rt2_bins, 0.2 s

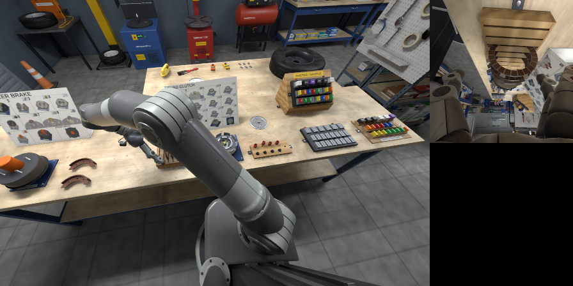R 428 399 147, 7 -57 -82, 99 13 0, 150, tips 0 -88 176, 30 122 159, 0 86 178, -30 125 157. Camera 12 154 745, 58 -2 -82, -4 -100 0

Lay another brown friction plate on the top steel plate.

0 129 128 117 129 128 128 4 128 128 128 128 128 128 128 128 128 128 128 128
